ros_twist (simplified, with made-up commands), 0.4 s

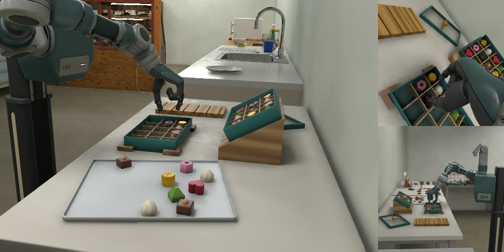R 456 35 82, -1 1 -100, 73 68 0, 23, tips 15 20 125, 15 74 126, 6 43 75, -10 41 66, -21 40 59. Base. Camera 992 -927 352, -42 86 -29, 90 44 3

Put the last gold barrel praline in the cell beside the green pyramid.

twist: {linear: {x: 0.104, y: -0.188, z: 0.013}, angular: {x: 0.00, y: 0.00, z: -0.44}}
gripper: {position: 0.027}
thumb: {thumb_x: 0.000, thumb_y: 0.000, thumb_z: 0.000}
index: {index_x: 0.000, index_y: 0.000, index_z: 0.000}
middle: {middle_x: 0.000, middle_y: 0.000, middle_z: 0.000}
ring: {ring_x: 0.000, ring_y: 0.000, ring_z: 0.000}
little: {little_x: 0.000, little_y: 0.000, little_z: 0.000}
cmd_vel: {linear: {x: 0.000, y: 0.000}, angular: {z: 0.000}}
